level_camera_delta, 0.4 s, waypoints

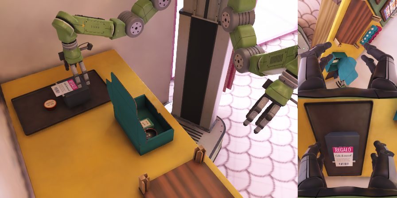R -315 788 969, 1 100 0, 53 0 -85, 126, tips 18 -74 146, 18 74 147, -18 74 147, -18 -74 147. L 326 671 593, -52 81 -28, -38 -52 -76, 80, tips 18 48 147, 18 -47 147, -18 -47 147, -18 47 147. Base. Camera 922, 0 69 72, 100 0 0

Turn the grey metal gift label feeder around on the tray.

R466487499500500501500t500500500i500500500m500500500r500500500 L499500500500500500501t500500500i500500500m500500500r500500500 B500500500
